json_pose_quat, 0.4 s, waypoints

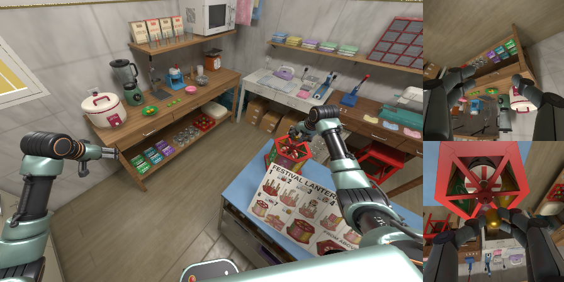R 598 -529 260, 36 -17 -92, 66 74 12, 15, tips 0 -18 144, 12 13 146, -12 15 146. L 563 370 316, 50 0 -87, 0 100 0, 56, tips 0 37 145, 12 -36 146, -12 -36 146. Base. Camera 133 -11 804, 68 -10 -73, -15 -99 0
{"right": {"position": [0.598, -0.529, 0.260], "rotation": [0.202, 0.361, 0.910, -0.013], "gripper": 0.015, "thumb": [0.000, -0.018, 0.144], "index": [0.012, 0.013, 0.146], "middle": [-0.012, 0.015, 0.146]}, "left": {"position": [0.563, 0.370, 0.316], "rotation": [0.258, 0.000, 0.966, -0.002], "gripper": 0.056, "thumb": [0.000, 0.037, 0.145], "index": [0.012, -0.036, 0.146], "middle": [-0.012, -0.036, 0.146]}, "base": [0.000, 0.000, 0.000]}

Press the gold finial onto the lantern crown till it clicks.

{"right": {"position": [0.598, -0.530, 0.260], "rotation": [0.202, 0.361, 0.910, -0.012], "gripper": 0.000, "thumb": [0.000, 0.002, 0.136], "index": [0.012, -0.004, 0.139], "middle": [-0.012, -0.003, 0.138]}, "left": {"position": [0.563, 0.369, 0.316], "rotation": [0.258, 0.000, 0.966, -0.001]}, "base": [0.000, 0.000, -0.001]}
